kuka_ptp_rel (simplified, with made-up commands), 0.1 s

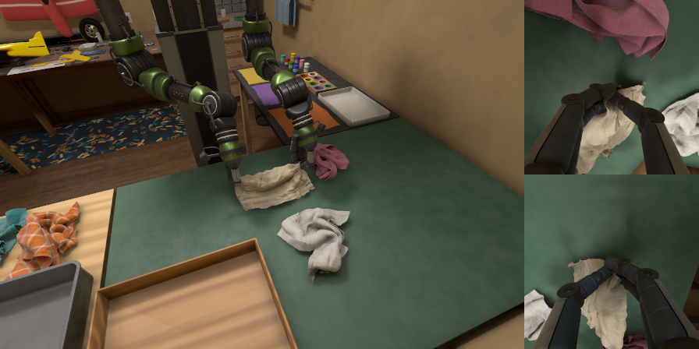R joints -37 0 91 -27 -60 -136, 456 6 67, 0 0 -100, -100 1 0, 0, tips 0 -6 145, 12 -1 145, -12 6 147. L joints -1 -10 101 -13 -52 -160, 465 232 67, 1 0 -100, 97 25 1, 0, tips 0 3 144, 12 -3 146, -12 -7 148. Torso joints 737. Base. Camera 985 -63 600, -69 21 -70, 32 95 -4

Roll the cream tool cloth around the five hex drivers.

R: PTP_REL {A1 0.02, A2 0.03, A3 0.05, A4 0.03, A5 -0.07, A6 -0.06}
